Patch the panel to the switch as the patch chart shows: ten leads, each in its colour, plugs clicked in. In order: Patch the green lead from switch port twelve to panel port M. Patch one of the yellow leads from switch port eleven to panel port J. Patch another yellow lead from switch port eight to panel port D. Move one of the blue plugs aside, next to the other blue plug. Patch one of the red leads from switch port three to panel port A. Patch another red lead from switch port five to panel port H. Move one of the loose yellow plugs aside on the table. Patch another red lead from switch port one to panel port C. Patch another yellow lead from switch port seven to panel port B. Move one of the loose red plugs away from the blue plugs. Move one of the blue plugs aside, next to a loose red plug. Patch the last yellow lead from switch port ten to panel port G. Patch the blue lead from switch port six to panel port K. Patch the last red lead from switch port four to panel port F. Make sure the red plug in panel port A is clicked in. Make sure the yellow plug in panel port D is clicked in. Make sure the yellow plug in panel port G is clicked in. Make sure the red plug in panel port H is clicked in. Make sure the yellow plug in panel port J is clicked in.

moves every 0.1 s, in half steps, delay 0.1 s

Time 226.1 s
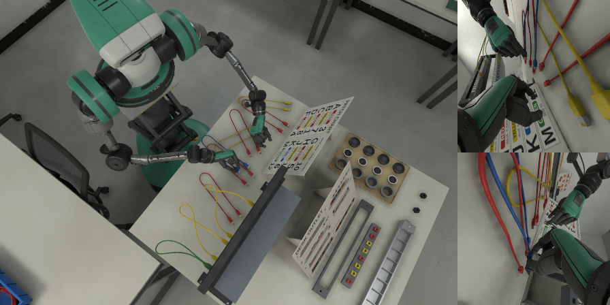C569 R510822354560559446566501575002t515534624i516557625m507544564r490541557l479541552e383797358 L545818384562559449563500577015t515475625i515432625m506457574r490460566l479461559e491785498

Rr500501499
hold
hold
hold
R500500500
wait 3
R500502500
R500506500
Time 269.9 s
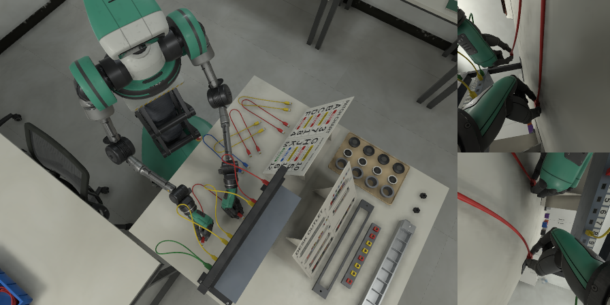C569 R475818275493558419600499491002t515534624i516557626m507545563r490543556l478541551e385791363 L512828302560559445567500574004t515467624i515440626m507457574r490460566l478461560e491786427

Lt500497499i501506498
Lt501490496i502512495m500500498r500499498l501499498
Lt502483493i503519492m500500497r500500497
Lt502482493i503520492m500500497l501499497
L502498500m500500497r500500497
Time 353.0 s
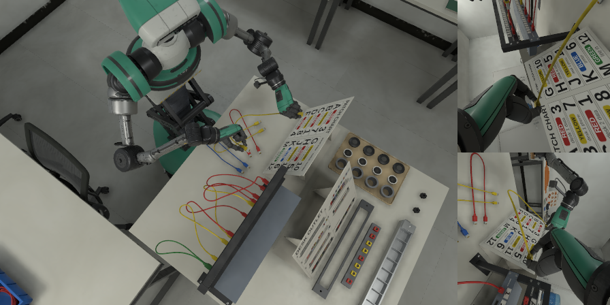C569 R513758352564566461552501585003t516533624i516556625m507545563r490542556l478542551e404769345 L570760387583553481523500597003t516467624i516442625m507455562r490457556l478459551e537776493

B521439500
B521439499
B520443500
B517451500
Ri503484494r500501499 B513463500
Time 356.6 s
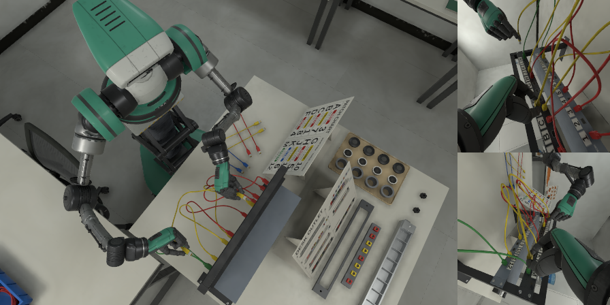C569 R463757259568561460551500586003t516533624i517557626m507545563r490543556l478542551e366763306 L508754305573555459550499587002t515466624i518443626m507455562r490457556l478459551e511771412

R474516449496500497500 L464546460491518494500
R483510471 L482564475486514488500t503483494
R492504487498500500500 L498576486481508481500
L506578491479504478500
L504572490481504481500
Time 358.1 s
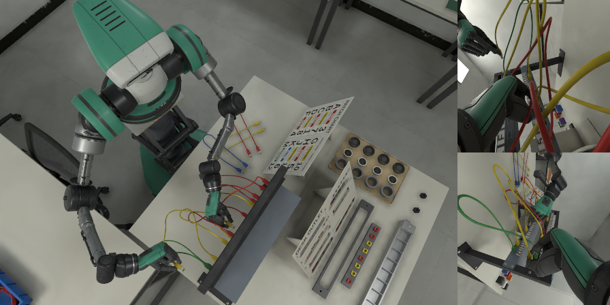C569 R458760250570559459551501586003t516533624i517557626m507545563r490543556l478542551e367762305 L500781285568550446560504580003t515467624i516443626m507455562r490457556l478459551e504776409

L503502496512500516500i502510497
hold
Lt501490497
hold
hold
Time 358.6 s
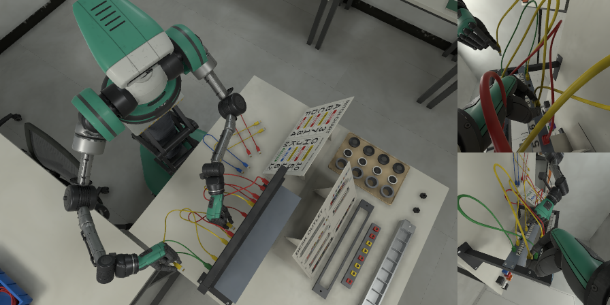C569 R458760250570559459551501586003t516533624i517557626m507545563r490543556l478542551e367762305 L500782285562560450560505580003t515467625i516443626m507455562r490457556l478459551e505773406

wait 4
R498498500
hold
Rt503518493
R500500500
hold
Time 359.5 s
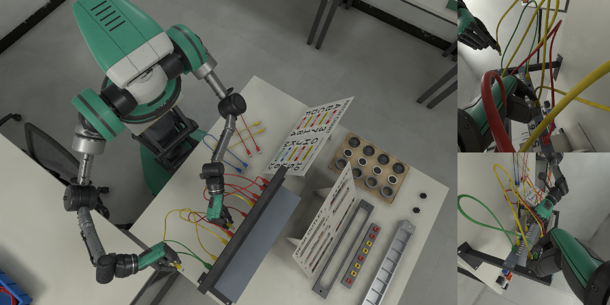C569 R458760249570559459551501586002t516534624i517557626m507545563r490543556l478542551e367762305 L500782285562560450560505580003t515467624i516443626m507455562r490457556l478459551e505773406

hold
hold
L502498498500500502500
Rt503516494i503482492 L505498497499498504500
L509498495499496506500
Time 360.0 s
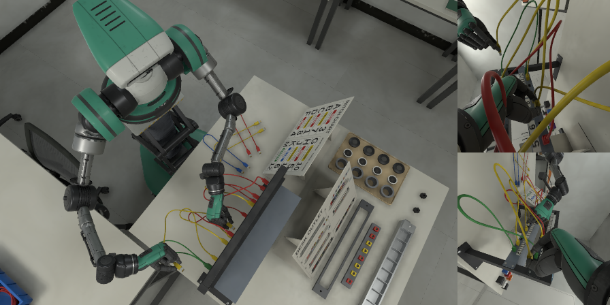C569 R458760249570559459551501586002t516534623i517557626m507545563r490543556l478542551e367762305 L500782285562560450560505580003t515467624i516443626m507455562r490457556l478459551e505773406

L513500494497494506500
L513498492497494506500
L511498492
L509498493
L509500495
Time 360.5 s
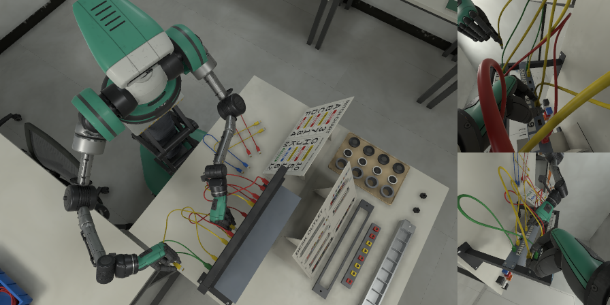C569 R458760249570559459551501586002t517534623i520557626m507545563r490543556l478542551e367762305 L503782283561562452556509582003t515467624i516443626m507455562r490457556l478459551e504772405

L509500495
Lt501488497i501513496
Lt501487496i502514495
Lt501485495i502516494
Lt501483494i503518493
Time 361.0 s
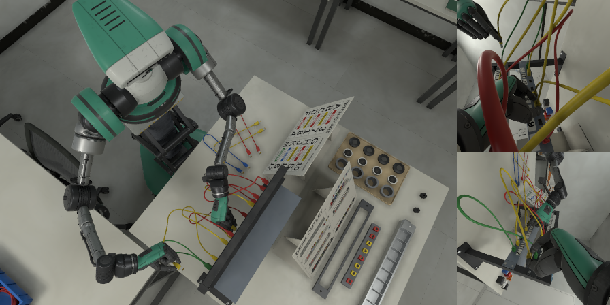C569 R458760250570559459551501586002t517534623i520557626m507545563r490543556l478542551e367762305 L504782282561562451556509582002t515467624i516443626m507455562r490457556l478459551e504772405

Lt501481493i503520492
Lt502480493
Rt504516494i500482492
hold
hold
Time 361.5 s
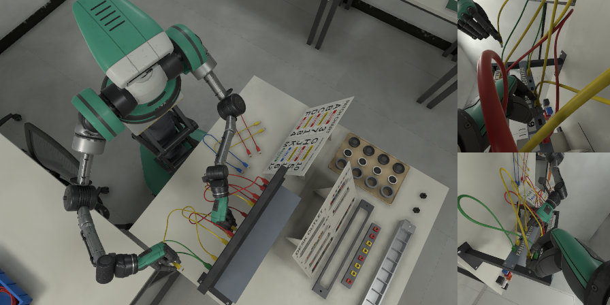C569 R458760249570559459551501586002t517534623i520557626m507545563r490543556l478542551e367762305 L504782282561562451556509582002t515466624i516443626m507455562r490457556l478459551e504772405

L512502498
L519502495t503471488i506529486m500500501l501500501
L523504494t504465483i507535480
L523504494t504464482i507536479
L528504492500498500500m500499500
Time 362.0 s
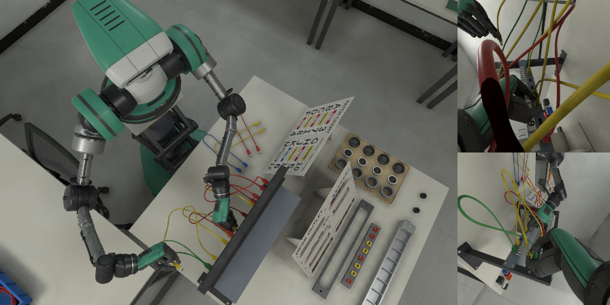C569 R458760250570558458551501586002t518534623i519557626m507545563r490543556l478542551e367762305 L505782281561562451557509582001t516465624i516443626m507455563r490457556l478459551e504771405

L532506491t504465483i507536479
L534506491
L534506493
L534506491
hold
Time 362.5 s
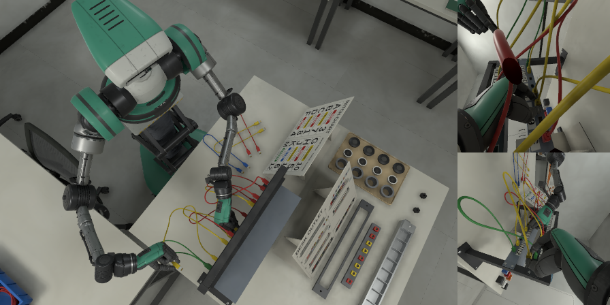C569 R457759250570558458551501586002t518534623i519557626m507545563r490543556l478542551e367762305 L507782281560563451557509582001t517465624i517443626m507455563r490457556l479459551e505770404

hold
hold
hold
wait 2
L523506496
L512502498t502472488i505528486
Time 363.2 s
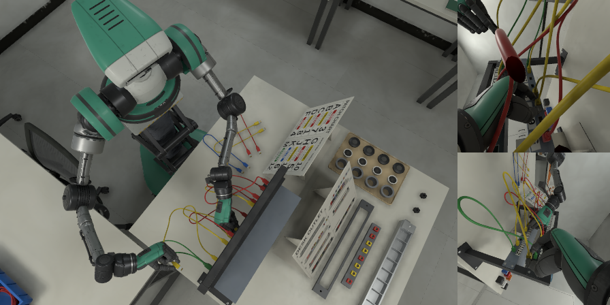C569 R457759250570558458551501586002t518534623i519557626m507545563r490543556l478542551e367762305 L507782281560563451557509582001t517465624i517443626m507455563r490457556l479459551e505770404

L507500497t500490497i501510496
L504500499t500501500i500499500
L504498499
Lt500502500i500499500
Lt500502500i500499500
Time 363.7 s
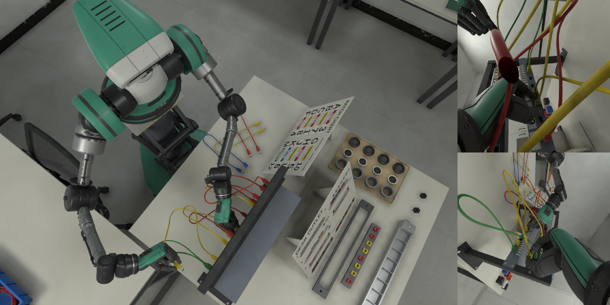C569 R458760249570559459551501586002t518534623i519557626m507545563r490543556l478542551e367762305 L507782281561563452556509582005t517468624i517441626m507454563r490457556l479459551e504771404

L502500500t500505500i499493500m500501502r500501501l500501501
L497498504t499505499i499492499m500500502r500500503l500501504
L490498509t498503500i498491499m500501504r500502506l500501503
L482496513496500497500t498500500i498493499m500501507r500501503l501501506
L475496516493500491500r500503504
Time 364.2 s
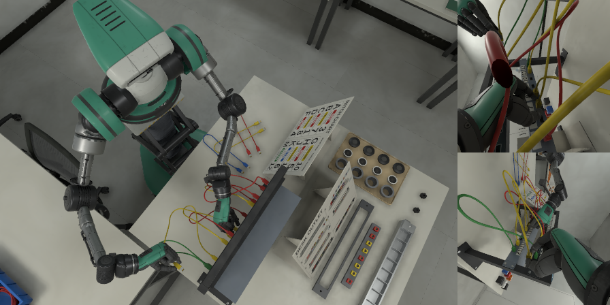C569 R458760249570559459551501586002t518534623i519557626m507545563r490543556l478542551e367762305 L506781282562562452556509583013t516473624i515435625m507455566r490458561l478460555e504771404

L475492516489500482500m499499504r500502504l500501504
L480488513484500475500t500499500i499497501m499500502r500501504l500500502
L488488512481500470500i500502501m500500502l500500501
Rt504517495 L493488515479500470500i500504501m500501503
R502498502 L500488526484500475500m500500502r500500501
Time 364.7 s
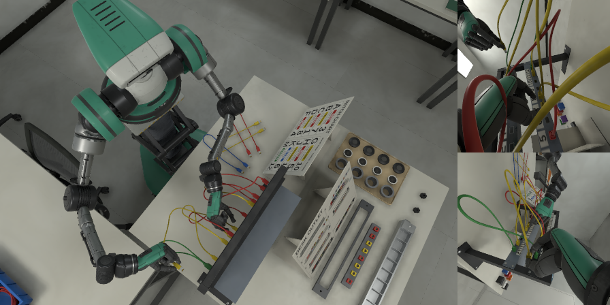C569 R458760249570559459551501586002t518534623i519557626m507545563r490543556l478542551e367762305 L501778285571544445558509581012t515471624i515431625m506456572r490460565l479461559e503776409

R505496507 L510486538488500484500
R515490517 L519476544499500496500
R530486529498502498500 L519462542505500509500
R543480544 L513438533513500520500i500501500
R554478556499502496500 L506422523520500528500t500503500i500498500e536446480
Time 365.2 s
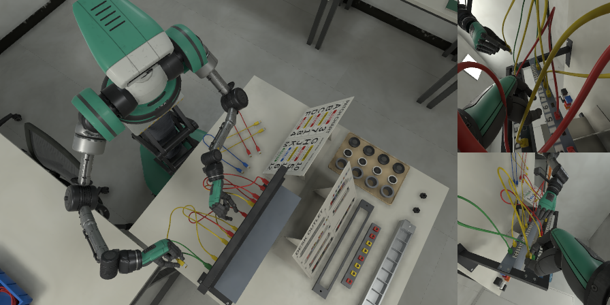C569 R462758253570558458551501586003t520533624i519556625m507545563r490543556l478542551e368763305 L504772294573538443558510581011t515471624i515435626m506456574r490460566l479461559e507779417

R562478565499502496500 L501412518523500530500i500497500e530436464
R567482572497502493500 L498414522524498528500t500503500
R572488579t501518494i500482493 L500426538520498524500
R575494583497502495500 L503436555518498515500
R577496588497502495500 L510446575517496509500
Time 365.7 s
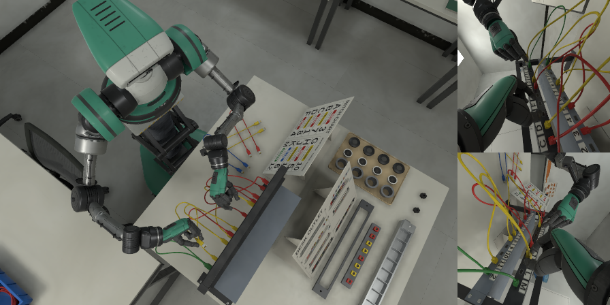C569 R479754270571555456553501585003t520533624i518557626m507545563r490543556l478542551e372766306 L505753301562562453556507583015t515474624i515432626m506456574r490460566l479461559e514766411

R576498592497502495500 L514446589515496507500
R574498591499502496500 L520452601513498506500
R574500593500504498500t500517494i502483493 L525458604512500504500
R571500595 L536466603510502504500
R569502597502502500500 L542474602508506503500
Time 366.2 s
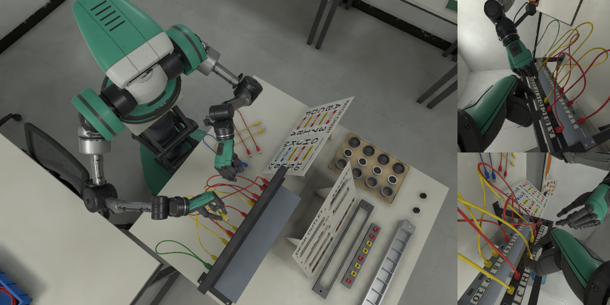C569 R498754292570553452555501583002t520533624i517557626m507545563r490543556l478542551e382769307 L509742324560570460555501584016t515475624i515432626m506456574r490460566l479461559e521761418

R567504596504502503500 L548482601504508503500
R566506594505502505500 L553490598502508500500
R563508587505502507500 L557498595500508498500
R561512573505504505500t499517494 L560508589499508496500
R557514550508504503500 L561518583497508493500
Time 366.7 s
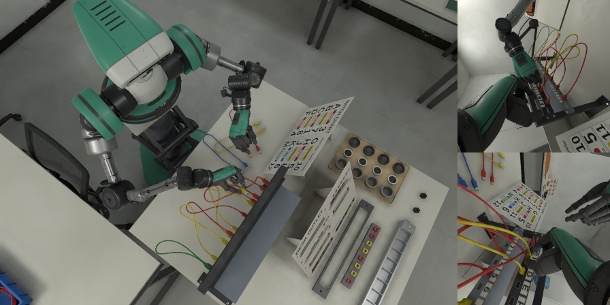C569 R514756315567557453557501582002t519533624i516557626m507545563r490543556l478542551e399771310 L522738349556571457561500579016t515475624i515432626m506456574r490460566l479461559e527762439

R550516527508504501500 L561524575495506491500
R537514506508502501500 L560532567493504491500e470530598
R527510496 L560540556492502489500e461534587
R513504494502500498500t500518494i503480492 L553542547492500489500
R507504497 L546538538493500491500
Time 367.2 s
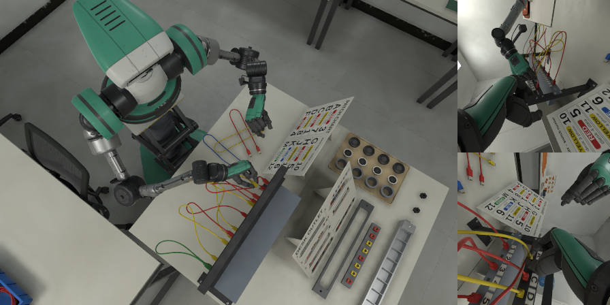C569 R525759319565560454559497581003t517533624i517556626m507545563r490543556l478542551e409770314 L537745365559563450565500576016t515475624i515432626m506456574r490460566l479461559e522769464

L534528526495500493500
L522518516
L509508506
L504502501500498498500
hold
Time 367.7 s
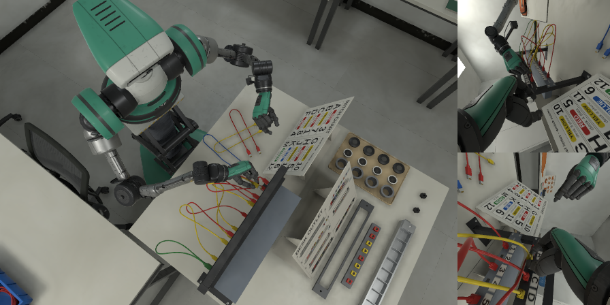C569 R525759319566560454559496581003t515532624i517555626m507545563r490543556l478542551e409771314 L543750370561559448565500576016t515475624i515432626m506456574r490460566l479461559e515773473

hold
hold
hold
L500500500
hold
L500500498
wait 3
R502500498502500502500
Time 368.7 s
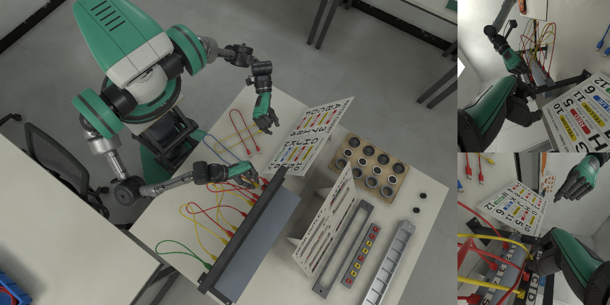C569 R525759319566560454559496581003t515532624i517555626m507545563r490543556l478542551e409771314 L543750370562559448564500577016t515475624i515432626m506456574r490460566l479461559e516773473

R505498497504502503500
R509498493507504505500
R512498490509504506500 L500500500
R512498488507502505500
R512498488
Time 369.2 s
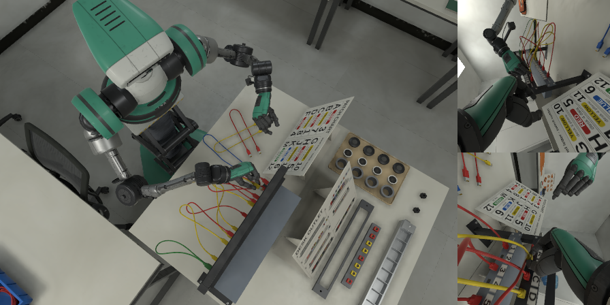C569 R526759318563564456561494579003t515532624i517555626m507545563r490543556l478542551e411769314 L543750370562559448564500577016t515475624i515432626m506456574r490460566l479461559e515773473

R512500490
R511500494
R509500493
R507500495
hold
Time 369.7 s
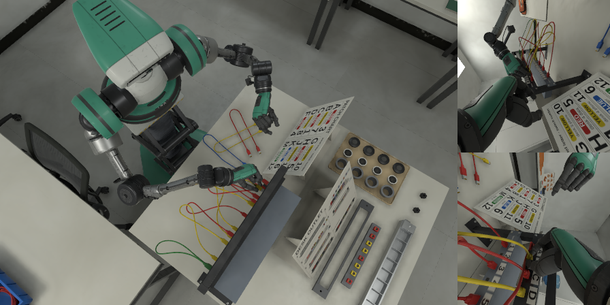C569 R528759316562565457561494579003t515532624i517555626m507545563r490543556l478542551e413768314 L543750370562559448564500577016t515475624i515432626m506456574r490460566l479461559e515773473

hold
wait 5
R509502493t503529488i505472486r500500501
R512502488t504535483i506466480
R515504484t505536483i507465480
R515504482t504536483r499500500
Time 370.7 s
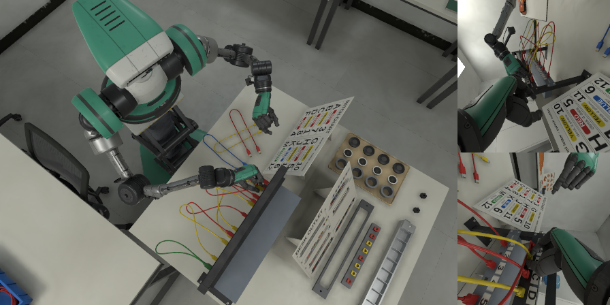C569 R529759315562565457561494579002t515533624i517555625m507545563r490543556l478542551e414768315 L543750370562559448564500577016t515475624i515432626m506456574r490460566l479461559e515773473

R518504479t504535483
R520506475
R518506477
R521506473500502500500
R521506473
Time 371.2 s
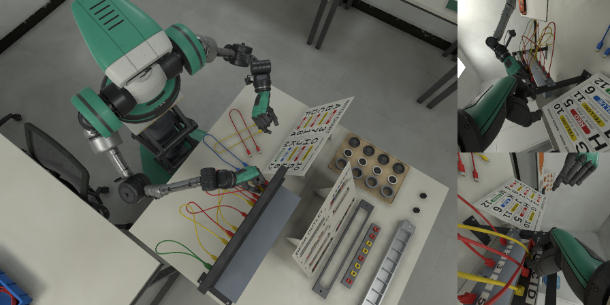C569 R530759314562565457560494580002t517533624i517555626m507545563r489543556l478542551e415767315 L542750371562558448564500577016t515475624i515432626m506456574r490460566l479461559e515773473

R520508475
hold
hold
R518508477
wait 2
R513506484
R508504491t501527489i505472486
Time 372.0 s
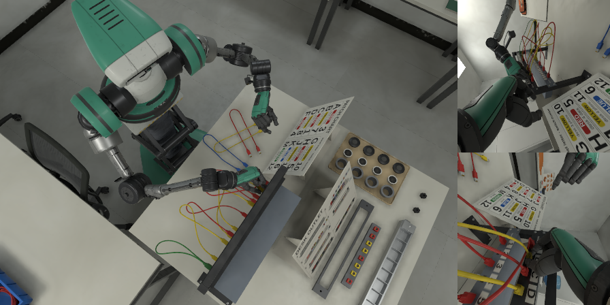C569 R531759314562566458560494580002t518534624i517556626m507545563r489543556l478542551e416766315 L542750371562558448564500577016t515475624i515432626m506456574r490460566l479461559e515773473

R505502497t500509497i501490496
R504500499t500499500i500501500
R504500499t500499500
Rt500499500i500502500
Rt500499500i500502500
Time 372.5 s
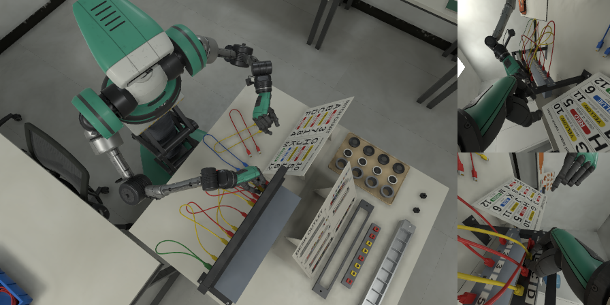C569 R531759314562566457561494579005t518531624i516557626m507545563r489543556l478542551e415766314 L543750370562559448564500577016t515475624i515432626m506456574r490460566l479461559e516773473

R500500498t499496500i499508500m500500502r500499501l500499501
R496496501t498495500i499510500m500501504r500498504l500500503 L497506495500504500500
R489488506t497496500m500500504r500499504l501498505 L493516491500508500500
R478478513t496491500i498511499m500499506l500499503 L487530482502516502500
R467468517500498500500t497491500i498510499m499499504r500500502l501498503 L482544475502524502500
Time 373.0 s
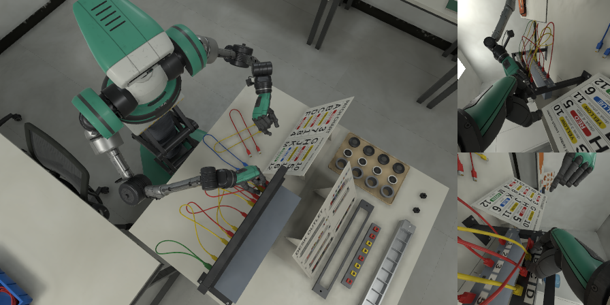C569 R530758314562565457561494579011t517528624i516564625m507546566r490541560l478541554e415766314 L542752369561559447566500575016t515475624i515432626m506456574r490460566l479461559e515774473

R461466506498496502500t498495500i499503500r500500502l501498503 L475558466502530502500
R459470493497494504500t500502500i500498500m500500502 L470568459502536500500
R458474475499490508500i501496501m500500502r500500502l500500502 L467574454502538500500
R455474464498488510500t501504500m500500502r500500502 L467578452502538502500
R454470458500488510500m500500502r500500502l500500501 L465578454500536502500e486528463
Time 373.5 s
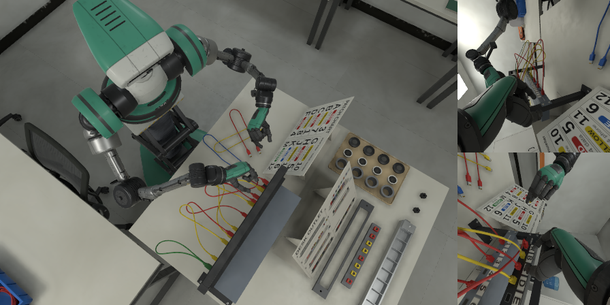C569 R520751315562566458558497581019t514523624i515570625m506544571r490541563l479539558e410764311 L535766360545560434583499556016t515475624i515432626m506456574r490460566l479461559e513778470

R453464464502490511500m500500502r500500502 L465574456500536500500
R454456470504494513500 L470560463500530500500
R455452476506498515500m500500502r500499501 L478546472500522500500
R462454486508500515500 L486528484500514500500
R469458491508502513500 L493514493
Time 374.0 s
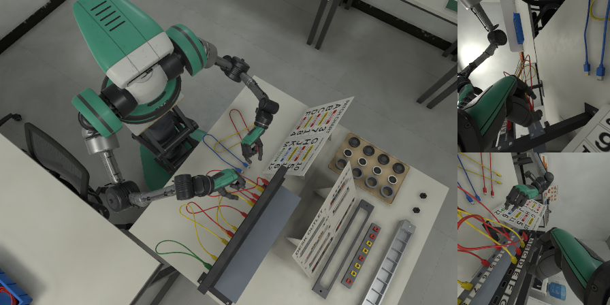C569 R509742306558573464552500585016t515525624i515569626m506544574r490541565l478539559e407757306 L527783349525560424595500531016t515475624i515432626m506456574r490460566l479461559e510784461

R479470494505502509500 L496504497500502500500
R487480496503502507500
R492492497 L500500500
hold
hold
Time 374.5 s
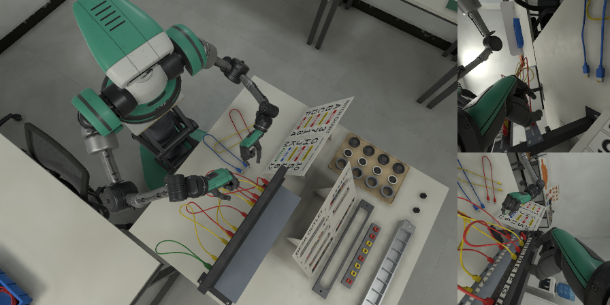C569 R503735305552579467553501585016t515525624i515569626m506544574r490540566l478539559e408751304 L526785348522560424596500528016t515475624i515432626m506456574r490460566l479461559e510784460

hold
B500499503
B500496511
B499492524
B499488537
B498485549
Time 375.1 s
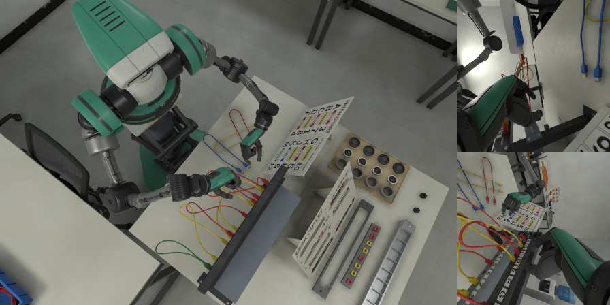C569 R506735307553579468551501586016t515525624i515569626m506544574r490540566l478539559e410751303 L527785351525561424595500531016t515475624i515432626m506456574r490460566l479461559e508784462

B498482560
B498479569
B499477577
B498475581
B498475584
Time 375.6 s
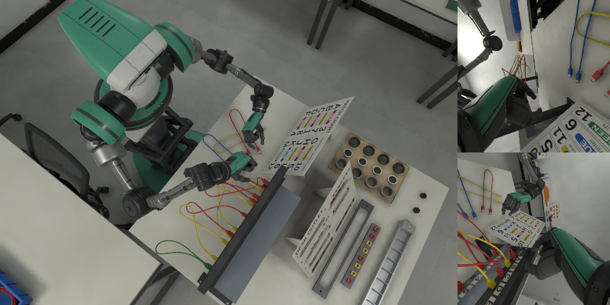C569 R520735323559579480531501595016t515525624i515569626m506544574r490540566l478539559e428751299 L531785370540560431586500550016t515475624i515432626m506456574r490460566l479461559e489784475

B498474584
B499475582
B498476577
B498479571
B498481563
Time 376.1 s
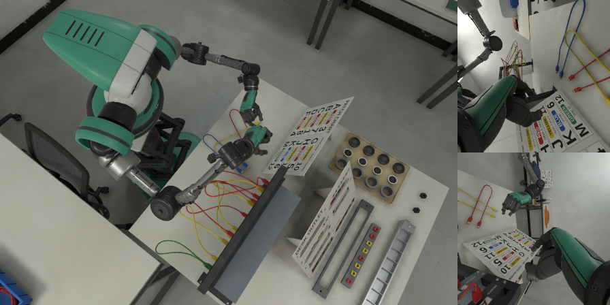C569 R534735348562579497504501600016t515525624i515569626m506544574r490540566l478539559e452751299 L531785396558560445569500572016t515475624i515432626m506456574r490460566l479461559e462784485

B499484552
B499488540
B499492527
B499496513
hold
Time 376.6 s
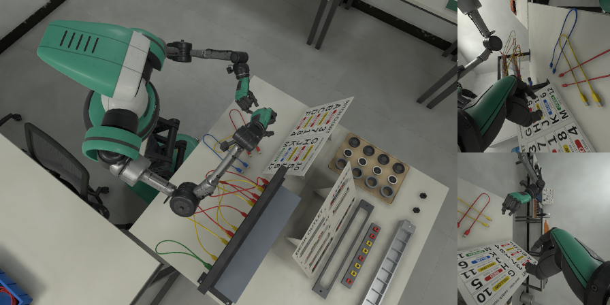C569 R538735364561579508487501599016t515525624i515569626m506544574r490540566l478539559e465751303 L528785412566561456556500583016t515475624i515432626m506456574r490460566l479461559e444784488

hold
hold
hold
R497494495500500502500 L499508492500504500500
R493488493499502504500 L499518484500508500500
